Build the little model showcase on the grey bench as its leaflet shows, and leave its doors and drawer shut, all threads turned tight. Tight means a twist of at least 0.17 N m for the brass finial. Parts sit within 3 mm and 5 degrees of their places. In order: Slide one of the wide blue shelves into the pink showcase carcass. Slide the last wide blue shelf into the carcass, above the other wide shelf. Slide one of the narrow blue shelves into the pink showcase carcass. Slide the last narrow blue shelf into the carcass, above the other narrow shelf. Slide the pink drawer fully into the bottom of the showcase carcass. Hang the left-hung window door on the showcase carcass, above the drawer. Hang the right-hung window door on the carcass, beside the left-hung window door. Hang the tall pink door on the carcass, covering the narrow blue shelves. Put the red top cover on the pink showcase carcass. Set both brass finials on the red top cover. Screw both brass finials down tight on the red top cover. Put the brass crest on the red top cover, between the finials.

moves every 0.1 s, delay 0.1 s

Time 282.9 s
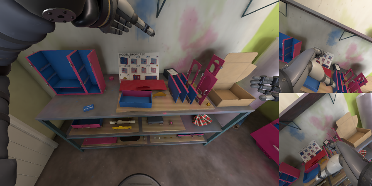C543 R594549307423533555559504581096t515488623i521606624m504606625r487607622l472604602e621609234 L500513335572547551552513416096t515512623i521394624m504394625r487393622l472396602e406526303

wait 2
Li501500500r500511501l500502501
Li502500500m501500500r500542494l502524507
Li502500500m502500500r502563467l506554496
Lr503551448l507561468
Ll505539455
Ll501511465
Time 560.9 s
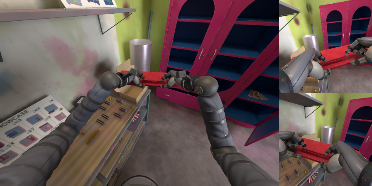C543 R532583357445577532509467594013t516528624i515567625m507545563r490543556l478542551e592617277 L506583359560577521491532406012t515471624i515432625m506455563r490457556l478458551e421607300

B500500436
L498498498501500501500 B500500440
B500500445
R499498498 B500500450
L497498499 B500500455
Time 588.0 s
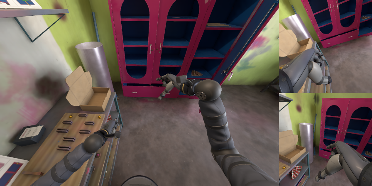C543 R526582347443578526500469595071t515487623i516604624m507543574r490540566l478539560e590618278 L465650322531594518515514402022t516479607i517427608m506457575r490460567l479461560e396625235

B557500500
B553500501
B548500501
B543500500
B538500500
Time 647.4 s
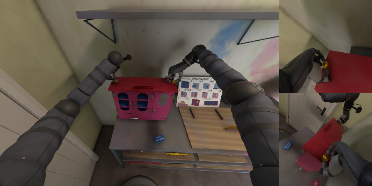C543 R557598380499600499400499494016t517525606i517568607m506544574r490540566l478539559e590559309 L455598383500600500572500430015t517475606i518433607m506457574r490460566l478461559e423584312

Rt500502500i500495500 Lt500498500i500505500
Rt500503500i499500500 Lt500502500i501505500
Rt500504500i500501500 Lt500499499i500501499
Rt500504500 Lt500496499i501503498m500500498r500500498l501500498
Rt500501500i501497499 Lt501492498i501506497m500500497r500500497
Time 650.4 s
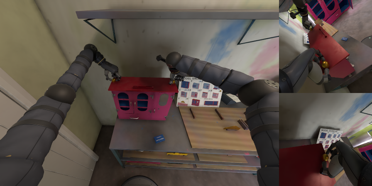C543 R558598378500600500576500565018t517524607i517569608m507544564r490542557l478541552e597555305 L456598384501600500401501513018t517476607i517431609m506455563r490457556l478458551e423567316

Ri500501500m500500506l500499503 Li500499499m500501507r500501503l501501505
Rm500499505r500500503l501498504 Li500501500m500500505r500500506l501501504
Rm500499504r500500502 Li500501500
Rr500500502l501499503 Lr500500504l500501502
Rr500500502 Lm500500501r500500502l500500501
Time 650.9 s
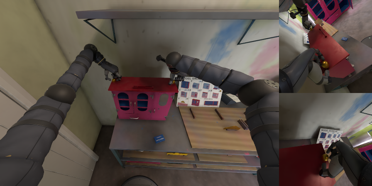C543 R558598378500600500576500565023t516521606i517573608m507543573r490540563l478539558e597555306 L456598384501600500401501513023t516480607i516426608m506457574r490460564l479461558e423567316

Rr500500502
hold
R500500500500491500500 L500500500500491501500
R501500501500476500500e518498489 L499500500500475501500
R501499501500465501500 L498500499500464500500e464530482
R500498500500456501500 L498498498500456500500
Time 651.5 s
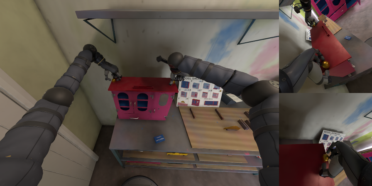C543 R558598379500600500564500577023t516521606i517573608m507543574r490540566l479539559e600554303 L456598384499600499400499495023t516480607i516427608m506457574r490460566l478461559e418572313

R500498500500449501500 L499497498500450500500
R502499501500449501500 L500499498500449499500
R502499502501452501500e516502485 L501499499501453499500e488509492
R501500502501455501500 L500500500500455500500
R499500502501456501500 L500500499500456500500
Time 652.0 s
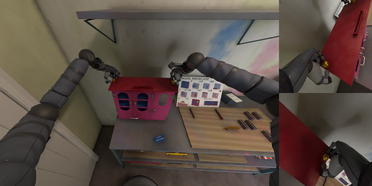C543 R558598379500600499473501596023t516521606i517573608m507543574r490540566l479539559e614557293 L455598384500600500446500416023t516480607i516427608m506457574r490460566l478461559e403584304

R499501502500456501500 L500501499500456500500
R499500502500455500500 L500500499500455500500
R499500502501454500500 L500500499500454500500
R498501501500454501500 L501500500500454500500
R498501501500455501500 L501501500499456500500
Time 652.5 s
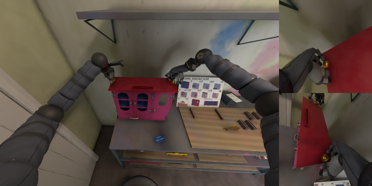C543 R557598380500600499410500544023t516521606i517573608m507543574r490540566l479539559e604562301 L454598383501600500528500404023t516480607i516427608m506457574r490460566l478461559e412585308

R498501501501457500500 L501501499499458501500e532492516
R498500500501470500500 L500501499499470501500
L500500499499487501500
R501499499500498499500 L500499498
Rt500502500i500498500 L501499498500500500500t500498500i500502500
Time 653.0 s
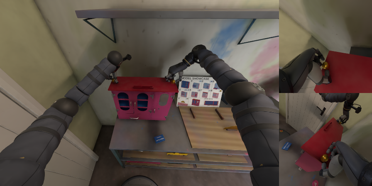C543 R557598380499600500400499494023t516521606i517573608m507543574r490540566l479539559e590559309 L455598383500600500572500430023t516480607i516427608m506457574r490460566l478461559e422582312

Rt501505500i501495500 Lt501495500i501505500
Ri501495500
Ri501495500 Li501505500
Rt500502500i500495500 L499500500t500498500i500505500
Ri500495500 Li500505500
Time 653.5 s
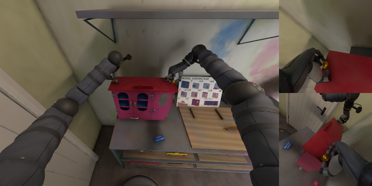C543 R557598380500600499400500494015t517526607i518567608m507543574r490540566l479539559e590559309 L455598383500600500572500430015t517475607i518433608m506457574r490460566l478461559e422583312

Rt500502500i500495500 Lt500502500i501505500
Rt500503500i500500499 Lt500503500i501505500
Rt500504500i500500499 Lt500500499i500501500
Rt500501499i500497499 Lt500496499i500502498m500500499r500500499
Rt500503498i501493498m500500498r500501498l500501498 Lt501492498i501505497m500500497r500500497l501500497
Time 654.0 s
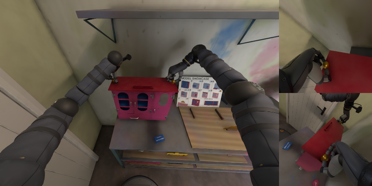C543 R557598380500600500400500494011t517528607i517565608m507543574r490540566l479539559e590559309 L455598383500600500572500430013t517475606i518437608m506457574r490460566l478461559e422582312

Rm500500497r500500497l501500497
Rm500500497r500500497l501500497 Lt501496499i501505499m500500497r500500497
R501500500500512500500m500500497r500500497l501500497 L501500500500513500500m500500497r500500497l501500498
R502500500500530500500i501496498m500500497r500500497 L500500501500530500500i500505498m500500497l500500498
R503500499500540500500t501501499m500500497r500500497l500500498e546507472 L499500501500540500500t500496498i501507497m500500497r500500497l500500498
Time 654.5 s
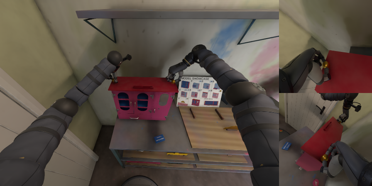C543 R557598381500600500400500507009t517529606i518563608m507543570r490540562l479539556e598561305 L455598383500600500561500421010t518472607i518437608m506457570r490460561l479461556e417584310

R502501498500544500500t501502499i501495498m500500497r500500497l500500498 L500500501500544500500t499495497i501508496m500500497l500500498
R502501499500546500500t501502499i501493498m500500497l500501498 L500501501500545499500m500500497r500499497l500499498
R502501498500546500500t500503498i501493497m500500497r500501498l500501498e525491480 L500501501500545499500t500495497i502509495m500500497l500499498
R501501498500545500500t500504498i501492497 L500501501500545499500t500495497i502509496m500500497
R501501497500545500500t500505498i501491496m500501498r500501499l500501499 L500501500500545500500m500499498r500499499l500499499
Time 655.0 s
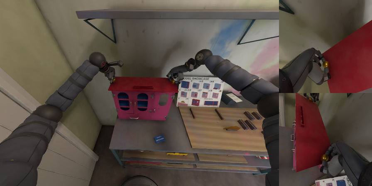C543 R558598380500600499438501578009t517529606i518564608m507543565r490541558l479540553e613559294 L455598384500600499483499401009t518471606i518436608m506456565r490459558l479460552e404585304

R501501497500546500500r500501499l500501499 L501501500500545500500l500499499
R501501497500546500500t501505498 L501501500500546500500
R500501497500549499500m500501499r499501499l500501499 L501501499500549500500t499495498m500499499r499499499l500499499
R499501497500553499500r499501499 L501501499500552500500
R499501498500550499500 L500501499499549499500
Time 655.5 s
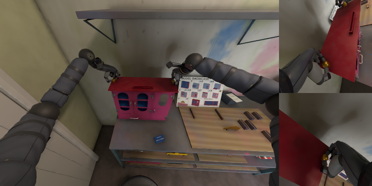C543 R558598379499600499521501598010t517530606i518564608m507545563r490542556l478542551e608556298 L455598385500600500413500450010t517470606i518436608m506455563r490458556l478458551e409579308

R499501498500543499500 L500501499499543500500
R499501498499538499500t500504499i501493497r500501500 L500501498500538501500t500497499i501508497
R499501499499525499500t500502499i500497499 L499501498500524501500t500499499i500503499
Rt500499500i500501500r500499500 L498501498499509500500t500501500i500499500
Rt500498500i500502500r500499500 Lt500502500i500498500
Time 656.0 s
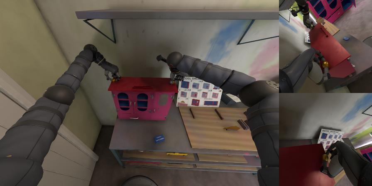C543 R557598378499600500575501566010t517529606i518564608m507545563r490543556l478542551e597556305 L456598384501600500401501512010t517471606i517435608m506455562r490458556l478458551e423567316

Rt500496500i500503500 L499500499500500501500t500504501i500498500
Rt500495501i500504500 Lt500505500i500497499
Rt499492501i499508499m500499505r500498502l500499501 Lt499507500i499493499m500501505r500502503l500500502
Rt499495500i499506499m500498507r500499506l501498505 Lt500505500i499493499m500501506r500502506l501502505
R500499499m500498508r500499506l500498504 Li499496500m500500506r500500505l501503505
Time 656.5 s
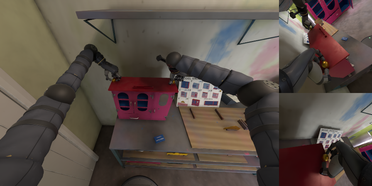C543 R558599379500600499576501565021t517522607i517571608m507544565r490541557l478541552e597556306 L456598384500600500401500512020t516478606i517428608m506456565r490459558l478458552e423567316

Rm500500506l501499506 Lm500500506r500500503l501502505
Rm500500504r500500502 Li500501500m500500505r500500502l500500503
Rr500500502l501499503 Lm500501504r500500502l500500502
Rm500500502r500500502l500500502 Lr500500502l500500502
Rr500500502l500500501 Lr500500502
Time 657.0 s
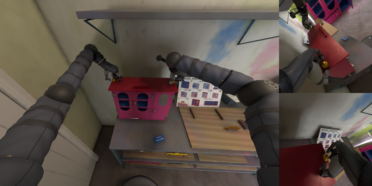C543 R558598378500600499576501566023t516521606i516573607m507543574r490540564l479539559e597556305 L456598384500600500401500512023t517479607i516427608m506457574r490459564l478461559e423567316

Rr500500502l500500501 Lm500500501r500500502
R500500500500499500500 L500500500500499500500
R500500500500486500500 L499500500500486500500
R501500501500471500500e524498485 L499500500500471500500
R501499500500462500500 L498499498500462500500
R500498500500455500500 L499498498500455500500
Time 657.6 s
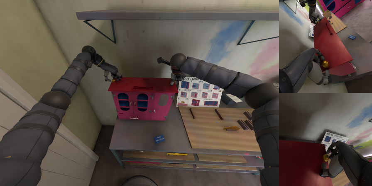C543 R558600379500600499547501588023t516521606i516573607m507543575r490540566l479539560e605557300 L455600384500600499403499476022t517479607i516427608m506456574r490459565l478461559e413577310

R501499500500449501500 L499499498500449500500
R501499501501450501500e523503481 L500498499500450500500
R501500502501453501500 L501499499500454500500
R500500503500455501500 L501499499500456499500e492504495
R499500503500456501500e499506501 L500500499500456499500
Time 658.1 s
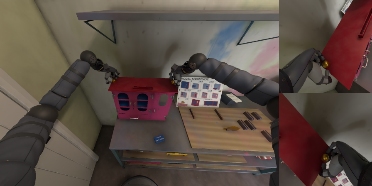C543 R558598380500600499461501592023t516521606i516573607m507543575r490540566l479539560e613559293 L455598384500600499458499409022t517479607i516427608m506456574r490459565l478461559e402583303

R499500502500456501500 L499501499500455500500
R499500501501455501500 L501500499500455500500
R499501501501454501500 L501500499500454500500
R499501501500454500500 L501500499499455501500
R498501501500455500500 L501501500499456501500
